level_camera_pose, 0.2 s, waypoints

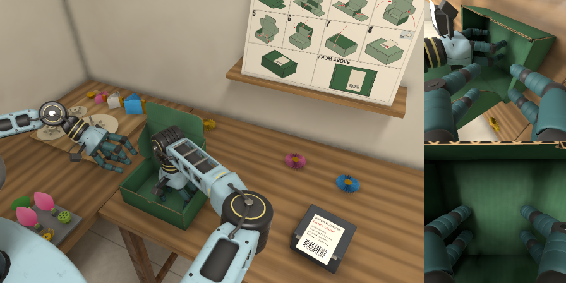R -123 731 586, 0 100 0, -88 0 47, 60, tips 18 -38 132, 19 39 132, -19 41 131, -19 -40 131. L -265 619 633, 75 64 -16, -63 77 14, 34, tips 19 25 131, 19 -25 131, -19 -28 131, -19 26 131. Base. Camera 1509, -2 66 75, 100 3 0
R469683396500600500412500547060t500500500i500500500m500500500r500500500 L434655408575564484437577514034t500500500i500500500m500500500r500500500 B500500500

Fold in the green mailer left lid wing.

R474682393500600500412500548063t501500499i500499500m500497500r500503500 L425654412573564478438577518034m500502500r500499500
